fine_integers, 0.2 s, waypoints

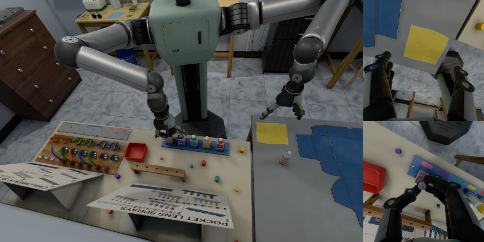R 461 -118 855, 0 0 -100, -32 95 0, 6, tips 0 -14 144, 23 10 146, 0 10 145, -23 79 145. L 418 393 890, -1 0 -100, 4 -100 0, 126, tips 0 76 145, 23 -74 147, 0 -74 147, -23 -74 147. Base. Camera 916 24 1557, -60 -9 -79, 1 99 -12
46091,-11767,85495,5017,-30965,7,620,0,-1396,14352,2303,963,14602,0,994,14504,-2303,7874,14499,41846,39306,88970,-31370,-704,98,12610,0,7574,14486,2303,-7404,14655,0,-7405,14655,-2303,-7405,14655,0,0,0

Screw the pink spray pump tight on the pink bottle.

46240,-12122,85529,-848,-31427,-43,0,0,1332,12791,2303,-1511,13311,0,-1089,13442,-2303,7826,14521,41844,39302,88978,-31368,-704,95,12610,0,7574,14486,2303,-7405,14655,0,-7405,14655,-2303,-7405,14655,-11,-5,0
